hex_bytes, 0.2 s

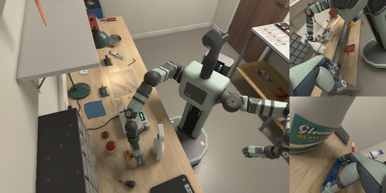R -15 1087 417, 0 100 1, 30 0 -95, 81, tips 12 -8 104, 18 87 105, 3 86 105, -10 82 102. L 584 1000 389, 0 100 1, 94 0 -35, 6, tips 14 -26 90, 15 -53 92, 5 -36 63, -9 -34 56. Base. Camera 1115, 2 79 62, 100 -2 0

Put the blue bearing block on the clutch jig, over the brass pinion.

8007F8792800800800295800800800800800800800800800800800800800800800800800800ED8800800800800800800800800800800800800800800800
